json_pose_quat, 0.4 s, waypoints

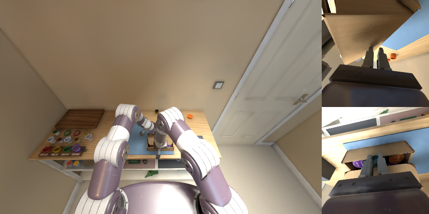R 432 2 89, 26 0 -97, -1 100 0, 18. L 540 11 128, 15 -53 -83, 96 27 1, 15. Base. Camera 25 1 907, 73 0 -69, 0 -100 0
{"right": {"position": [0.432, 0.002, 0.089], "rotation": [0.131, -0.006, 0.991, -0.001], "gripper": 0.018}, "left": {"position": [0.540, 0.011, 0.128], "rotation": [0.231, 0.579, 0.763, -0.171], "gripper": 0.015}, "base": [0.000, 0.000, 0.000]}

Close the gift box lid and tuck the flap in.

{"right": {"position": [0.436, 0.003, 0.093], "rotation": [0.152, -0.006, 0.988, -0.001]}, "left": {"position": [0.533, 0.010, 0.115], "rotation": [0.225, 0.580, 0.763, -0.173], "gripper": 0.016}}
